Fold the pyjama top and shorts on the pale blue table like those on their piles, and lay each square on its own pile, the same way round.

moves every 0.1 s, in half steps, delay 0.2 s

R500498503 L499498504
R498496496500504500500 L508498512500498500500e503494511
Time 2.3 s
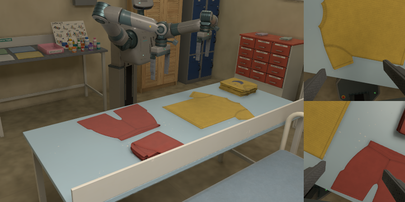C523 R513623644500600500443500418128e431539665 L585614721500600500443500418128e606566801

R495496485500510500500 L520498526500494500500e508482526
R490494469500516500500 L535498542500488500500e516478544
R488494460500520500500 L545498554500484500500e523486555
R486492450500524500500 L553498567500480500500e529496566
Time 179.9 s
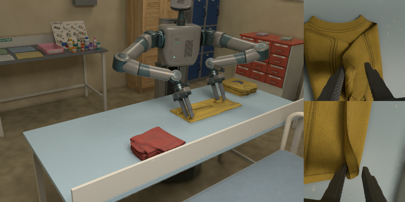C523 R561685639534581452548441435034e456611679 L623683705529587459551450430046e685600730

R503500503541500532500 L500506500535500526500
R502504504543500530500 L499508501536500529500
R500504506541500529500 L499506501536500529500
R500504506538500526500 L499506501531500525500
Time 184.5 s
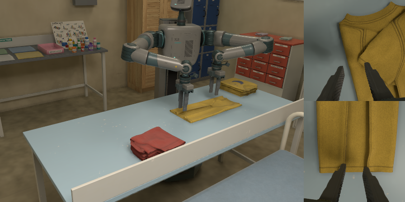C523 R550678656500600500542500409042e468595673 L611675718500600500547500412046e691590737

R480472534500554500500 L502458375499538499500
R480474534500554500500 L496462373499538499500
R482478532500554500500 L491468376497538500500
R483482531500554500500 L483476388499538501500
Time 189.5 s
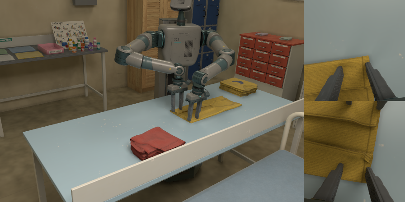C523 R544688671503600496419500442050e459600676 L565688641495600507419500441050e621606704

R501510501
R501510501
hold
R500508503 L500506503
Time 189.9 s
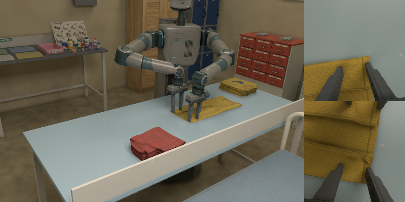C523 R544689671503600495419500442050e459601676 L565688641494600507419499441050e620606704

R502506504
L503506503
R504506504500500500496 L504504504501500499496
R506506505 L506504505
R506506505500500500497 L507504507500500500497
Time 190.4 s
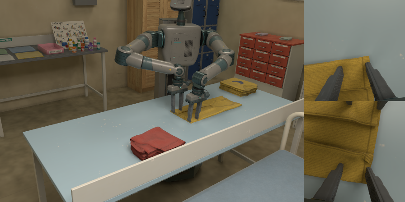C523 R544689671503600495419500442050e460601676 L565688641494600507419499441048e620607704

R506506505 L509504508
R505506507500500500497 L509504508500500500496
R506506508
R506506508500500500496 L507506507501500499497
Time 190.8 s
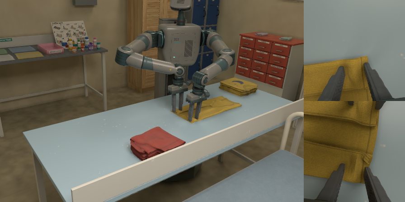C523 R544689671503600495419500441040e460601676 L566688642495600506419499441040e621606704

L507504507
R505506507500500500497 L507504507501500499496
R505506507 L507504507
R506506505500500500496 L507504507501500501497
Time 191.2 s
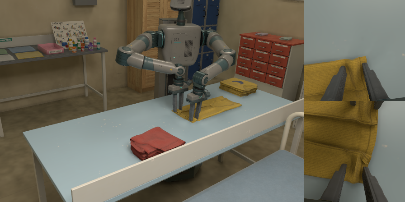C523 R545689672503600495419499441033e461601676 L567688642495600506419500441033e622606704

R507506507 L507506507
R506504505501500499497 L507506507500500500496
R506506508 L509504508
R505506507501500499496 L509506508501500499497
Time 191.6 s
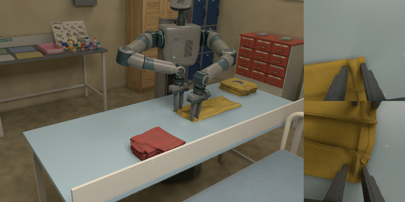C523 R546689672503600495419499441027e462601676 L567688642494600507419499441026e623606704

R505506507
R505506507501500501497 L507506507501500499496
R506506508 L507504507
R506506508501500501496 L507506507500500500496
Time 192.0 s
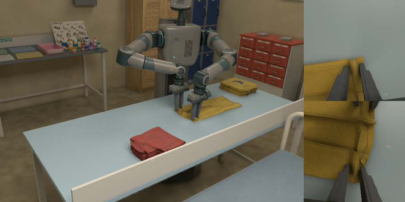C523 R546689673503600495419500441020e462602676 L568688643495600507419500441020e624606704

R506506508500500500500 L507506507
R505506507500500500496 L507506507500500500497
R505504507 L506506508
R505506507500500500497 L506506508501500499496
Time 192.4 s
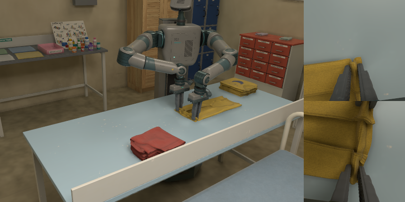C523 R547689673503600496419500441013e463602675 L569688643495600506419499441014e626606704

L507506507
R503506506500500500497
L506506505
L506506505500500500495
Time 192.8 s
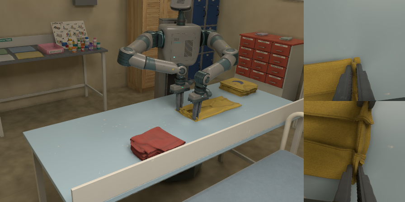C523 R548689674503600495419500441008e463602675 L569688644495600507419500441010e627606704

L504506504500500500495
hold
hold
hold
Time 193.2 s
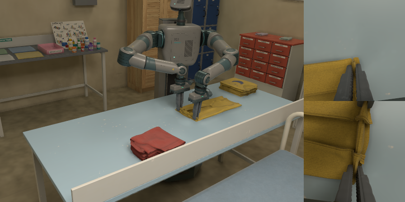C523 R548689674503600495419499441008e464602675 L569688644494600506419499441007e627606704

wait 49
R502500504 L504500504
R503494506501500499500 L506494505501502499500
R506482505 L507482507
R507470507 L507468507503502500500
R510452509497500500500 L510452509501500501500
R513440512 L513440512500500503500
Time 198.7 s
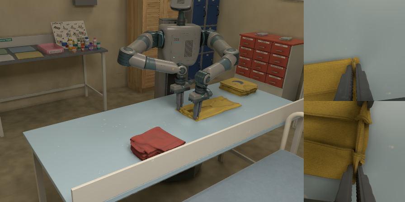C523 R548688674503600496419500441008e464602675 L570687644495600507419500441007e627605704

R519430515494500500500 L518430516499500504500
R524424519 L525424520500500506500
R530420524494500500500 L531420525500500506500
R537416528e543444491 L537416528500500506500
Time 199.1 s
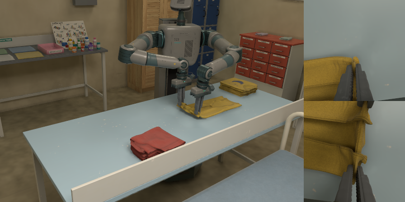C523 R550679676503600494419499441008e465597674 L572678646494600507419499441007e631601705

R544416535493498502500e556442489 L543416533499502507500
R549416539493500505500 L552416538499500507500
R556420542493500505500 L557420544498500509500
R560426546495500506500 L562424548498500509500
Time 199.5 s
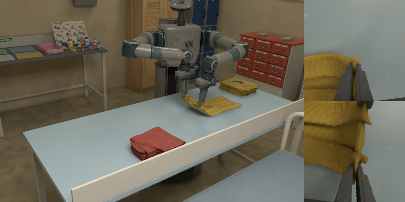C523 R556666679503600491419497441008e470589673 L578666650491599507419496441007e641594707

R565434550495500506500 L566432552498500509500
R568440553495500506500 L568438553495502509500
R572446557495500506500 L572446557495502509500
R577454558495500506500 L574454558495502509500
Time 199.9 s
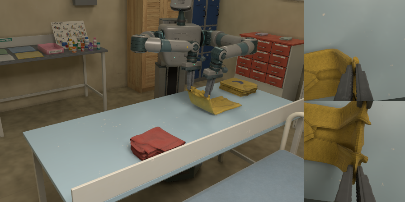C523 R565655686500599488419493442008e482581671 L587655656486599505419492441007e656588712

R578462560495500506500 L578462560495500509500
R580472561496500507500e620466514 L580470561495500509500
R580480561496498507500 L582480561493500510500
R581488562493500507500 L581488562493500510500e592508577
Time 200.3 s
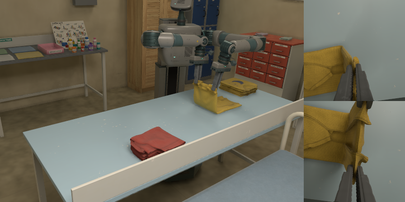C523 R577648695497599485419489442008e500574671 L599648665481598502420486442007e671585721

R580500561493500507500 L581500562493500510500e592514586
R580508561493500507500 L580508561493500510500
R578516560493500507500 L577518561493500510500
R575524560493500507500 L574524558493500510500
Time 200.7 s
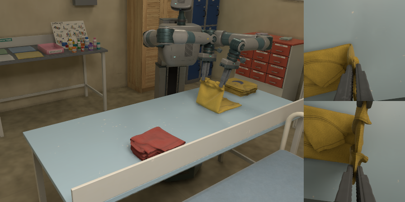C523 R590646704492598482420483442008e519569674 L612646674476597498421479443007e687586733

R572532557493500507500 L571532556492500512500
R568540553493498507500 L568540553492502512500
R563546549493500507500 L565546550492502512500
R558552547493500507500 L559552548492500512500
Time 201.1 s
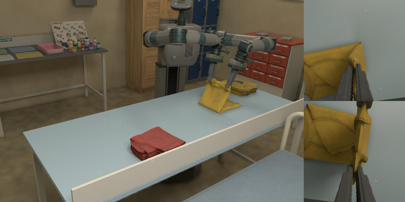C523 R602650712488597479421478443008e538570680 L624650682470595494422472444007e700590747

R553558543493500507500 L553556543492500512500
R549560539492500509500 L549560539491500510500e537534582
R544564535492500509500 L541562535491500510500e531534576
R538564532493498507500 L537564531491500510500
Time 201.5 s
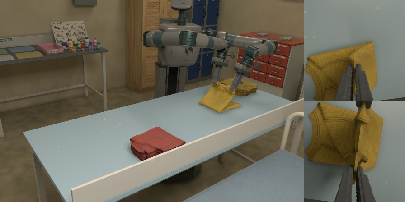C523 R612659719483596476422472444008e554575687 L634659689464593490424465445007e708597762

R531562525493498507500 L531562525493500510500
R524560521495498506500 L527560521492500509500
R519556517495500506500 L519556517493500507500
R515552513495500506500 L516552515493500507500
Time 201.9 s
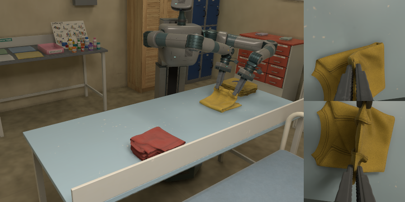C523 R618669724478594472424466444008e565582694 L640669694459590486426458447007e713602773

R513546512e525554520 L511546512493500507500
R509540508496500504500e516578512 L509540508495500506500e504520522
R507536507497500503500e506598505 L506536508495500506500
R503530506497500503500e502594504 L504528504496500504500
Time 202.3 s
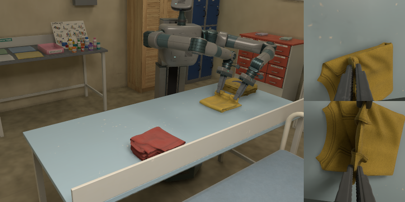C523 R621677726475592470425462445008e571588699 L643677696455588483428453448007e715607779

R500522503496500502500e500572506 L502522504
Re505538507
R499502501 L499502501499500501500
hold
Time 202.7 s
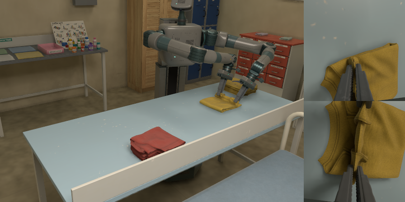C523 R622682726474591469426460446008e572601699 L644682696453586482429451449007e715609782

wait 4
L496498502
R496498502 L494498500
L493498499
hold
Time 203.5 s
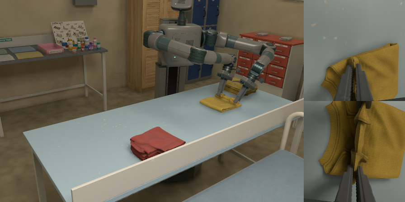C523 R622682726474591468426460446008e572603699 L644682696453586481430450449007e715610783

hold
hold
hold
hold
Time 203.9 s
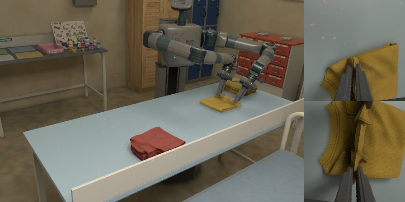C523 R622682726474591468426460446008e572603699 L643682696453586481430450449007e715610782

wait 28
R493496496503502500512 L493496499497498500513
R488494495506502500526 L488492495497498497527
R484492491 L485490492
R484490491506500497512 L484488491500498494512
R484492491508500491500 L484490491507498490500
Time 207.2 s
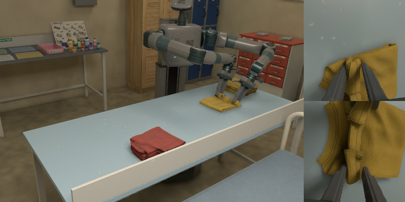C523 R621682726473591470426460446034e571603699 L643682696453586480430450449034e715610782

R485494492511500485506 L484492491513500482506
R485496492515500481500 L485496492520500475500
R488500495516500477500 L488500495524500468500
R494502497518500474500 L494502497526500465500
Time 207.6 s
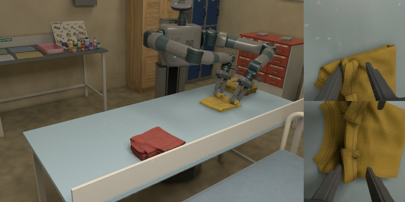C523 R619681724478594474424466445052e567603694 L640681694458589483427456447052e714609778

R499506501518500474500 L499506501525500463500
R502506504520500475500 L503506503525500463500
R503506506520500475500 L504506504522500466500
R503504506517500478500 L503504506521500471500
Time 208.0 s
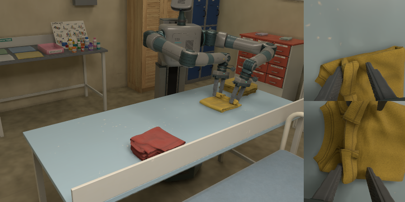C523 R618682724491598482420482442052e557605687 L640682694475597496421477443052e709606764

R503502506513500482500 L504502504516500477500
R506502508508500488500 L506502508512500484500
R509502511505500491500 L510500509507500490500
R512500514 L513500512e498490496
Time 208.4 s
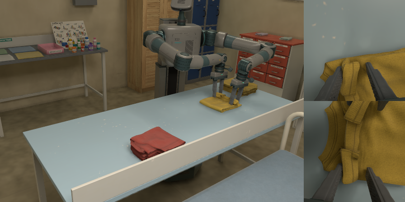C523 R619683724502600491419497441052e548609683 L640683694490599506419496441052e703604753

R514498515 L515498513e505492507
R516494515 L515494516501500499500
R518490516 L516490518
R519490517 L519490517
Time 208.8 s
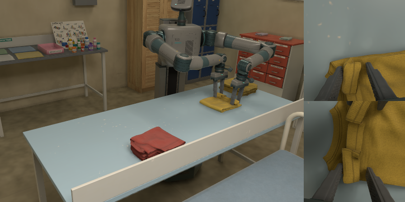C523 R621683726505600493419500441052e548611683 L643683696494599508419500441052e703602752

R519490517 L521490519
R521490519 L521490519
R522492520 L522492520
R522494520 L522494520
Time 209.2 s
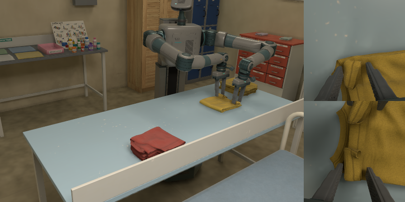C523 R625682728505600493419500441052e551610685 L646682698494599509419500441052e705601755

R524498519 L524498519
R524502519 L522502520
R522506517 L522504520
R521508519 L521506519
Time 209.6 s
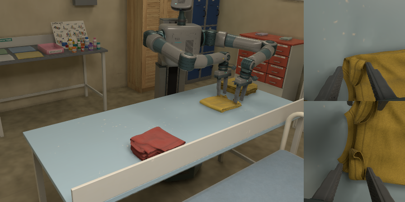C523 R628681731505600493419500441052e555610687 L650681701494599509419500441052e707601759

R518508519 L519506517
R516508518 L518508516
R518508516 L518508516
R516508515 L516508515
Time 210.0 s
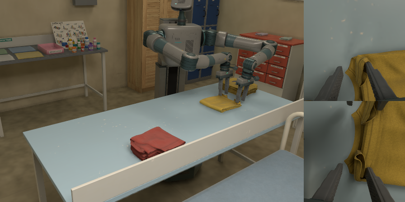C523 R632682734505600493419500441052e559611690 L654682704494599509419500441052e709601763

R515508513 L515508513
R513506512 L513506512
R512504511 L511506512
R509504511 L509504511
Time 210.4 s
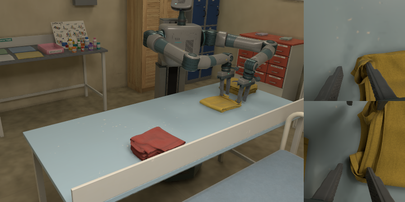C523 R635684736505600493419500441052e562612692 L656684706494599509419500441052e710602766

R506502508 L506502508
R503502506
hold
L500498503
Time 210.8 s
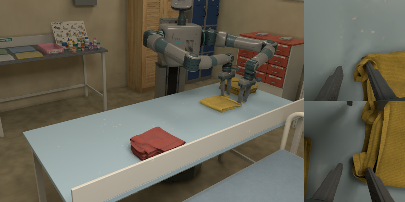C523 R637685737505600493419500441052e563613694 L658685707494599509419500441052e711602768

R499498501
L499498501
hold
hold
hold
